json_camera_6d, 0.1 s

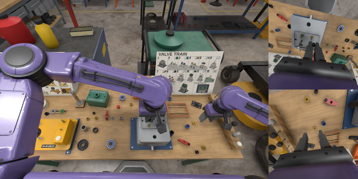R 375 153 616, 0 59 80, -100 0 0, 38. L 64 126 511, -1 60 80, -100 0 -1, 11. Base. Camera 716, 0 -60 -80
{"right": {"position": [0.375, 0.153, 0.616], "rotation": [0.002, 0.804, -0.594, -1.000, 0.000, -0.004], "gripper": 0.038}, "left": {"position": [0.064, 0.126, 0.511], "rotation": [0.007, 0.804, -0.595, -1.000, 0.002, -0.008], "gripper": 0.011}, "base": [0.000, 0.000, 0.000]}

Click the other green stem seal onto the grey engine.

{"right": {"position": [0.374, 0.153, 0.615], "rotation": [0.002, 0.804, -0.594, -1.000, 0.000, -0.004], "gripper": 0.038}, "left": {"position": [0.072, 0.138, 0.525], "rotation": [0.007, 0.804, -0.595, -1.000, 0.007, -0.002], "gripper": 0.000}, "base": [0.000, 0.000, 0.000]}
